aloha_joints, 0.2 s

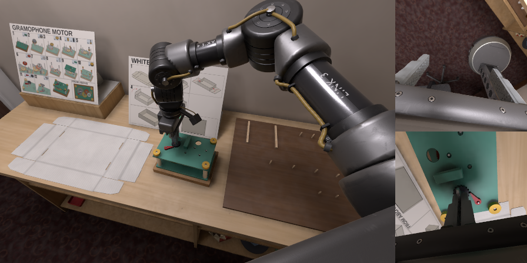R joints 101 5 -115 83 -67 14 112, 558 -72 136, 0 0 -100, -83 56 0, 3. L joints 4 123 4 139 -68 27 145, 295 459 311, 0 0 -100, 0 -100 0, 110. Torso joints 755. Base. Head -17 48. Camera 125 -23 649, 64 -19 -75, -29 -96 0
[0.065, 2.155, 0.071, 2.427, -1.185, 0.473, 2.523, 1.00, 1.758, 0.096, -2.006, 1.446, -1.174, 0.238, 1.947, 0.03, 0.755, 0.000, 0.000, 0.000, -0.294, 0.842]

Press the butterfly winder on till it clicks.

[0.056, 2.157, 0.075, 2.422, -1.183, 0.473, 2.522, 1.00, 1.743, 0.093, -2.012, 1.433, -1.166, 0.231, 1.938, 0.00, 0.755, 0.000, 0.000, 0.000, -0.295, 0.842]
